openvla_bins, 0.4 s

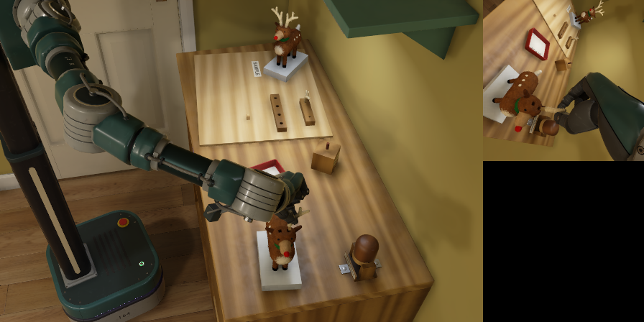R 104 108 999, 46 63 62, 1 -71 71, 0, tips 15 36 124, 16 54 125, 7 45 62, -10 43 56, -22 42 51. Base. Camera 1028, 0 -69 -72

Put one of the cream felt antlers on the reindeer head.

128 132 132 128 128 128 0 128 128 128 128 128 128 128 128 128 128 128 128 128 128 128 128 128 128
